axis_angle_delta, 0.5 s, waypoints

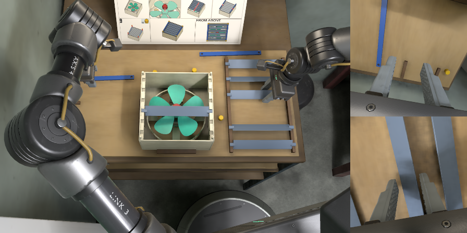R 488 -137 37, -1 25 -97, 97 -24 -7, 32. L 605 368 197, 0 0 -100, -97 24 0, 37. Base. Camera 168 260 1045, 30 -9 -95, -25 -97 1

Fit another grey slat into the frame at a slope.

right position: 0.0 0.0 0.0; rotation: 0.96 -0.25 -0.07 0.2; gripper: 0.0
left position: 0.0 0.0 0.0; gripper: 3.7
base: 0.0 0.0 0.0
